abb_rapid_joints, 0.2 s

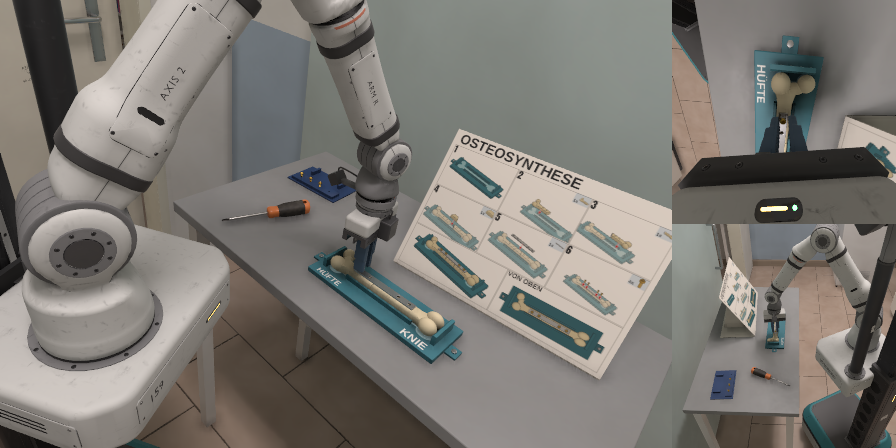R joints -47 30 120 0 30 -114, 368 325 57, 0 0 -100, 32 95 0, 12. Torso joints 544. Base. Camera 433 -363 596, -15 82 -56, 96 26 12
MoveAbsJ [-46.7,29.7,120.4,-0.5,30.0,-114.2], vmax, fine, tool0;
g_MoveTo 12.2;
Set_torso [543.8];
Set_base [0.0,0.0,0.0];

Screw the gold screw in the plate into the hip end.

MoveAbsJ [-46.7,29.9,120.3,-0.4,30.0,-144.8], vmax, fine, tool0;
Set_base [-0.2,0.0,0.0];
